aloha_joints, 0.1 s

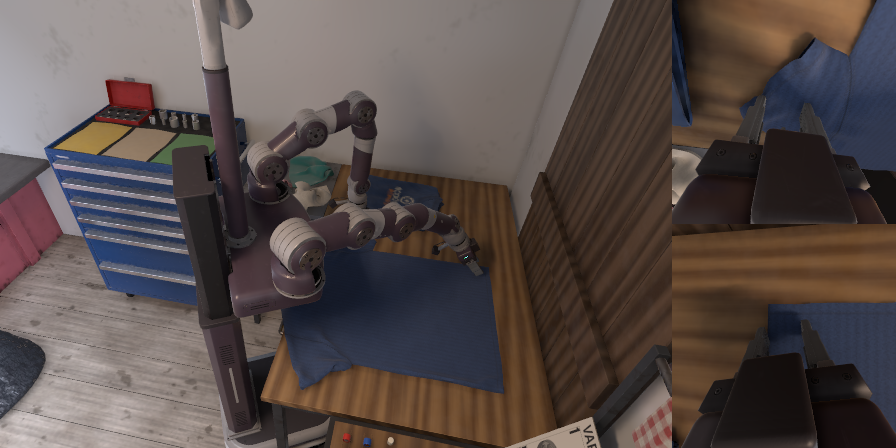R joints -18 95 3 26 -43 31 69, 719 -59 826, 58 -19 -79, -31 -95 0, 48. L joints 7 56 8 118 0 -3 -35, 371 225 824, -1 0 -100, -48 -88 0, 51. Torso joints 773. Base. Camera -93 -904 1865, 25 73 -64, 95 -30 3
[0.115, 0.984, 0.144, 2.062, 0.009, -0.045, -0.619, 0.54, -0.314, 1.651, 0.052, 0.462, -0.756, 0.548, 1.204, 0.51, 0.773, 0.000, 0.000, 0.000]

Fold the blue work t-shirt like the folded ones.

[0.115, 0.989, 0.146, 2.058, -0.008, -0.049, -0.604, 0.54, -0.314, 1.663, 0.045, 0.452, -0.757, 0.547, 1.203, 0.51, 0.773, 0.000, 0.000, 0.000]
